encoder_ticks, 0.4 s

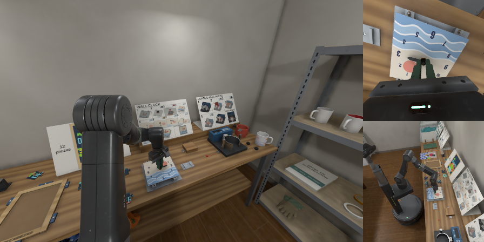R joints 47 39 83 0 59 136, 362 -417 53, 0 0 -100, 6 100 0, 11. Torso joints 360. Base. Camera -109 -71 633, 59 -68 -44, -76 -65 0
2581,2486,2991,2049,2715,3599,11,360,0,0,2048

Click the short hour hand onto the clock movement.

2581,2488,2992,2049,2713,3599,27,360,0,0,2048
